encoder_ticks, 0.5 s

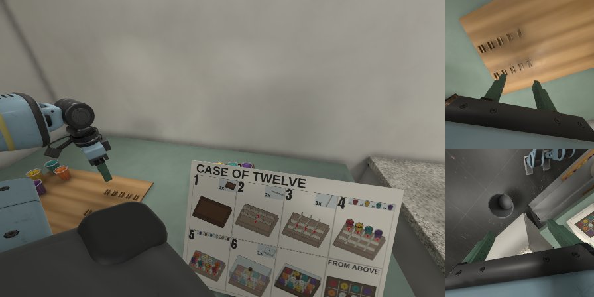R joints 119 74 -83 137 102 -98 64, 330 -303 189, 0 1 -100, 0 100 1, 110. L joints 91 117 -80 106 97 -79 -15, 230 648 116, 1 -1 -100, 6 100 -1, 55. Torso joints 445. Base. Head 42 35. Camera 157 59 525, 61 55 -57, 67 -74 0
3406,2891,1101,3606,3208,938,2773,110,3089,3378,1134,3250,3153,1153,1878,55,445,0,0,2048,2526,2446

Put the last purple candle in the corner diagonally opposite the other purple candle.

3404,2890,1100,3605,3206,939,2773,110,3116,3429,1058,3002,3200,1156,1569,55,446,0,0,2048,2526,2446
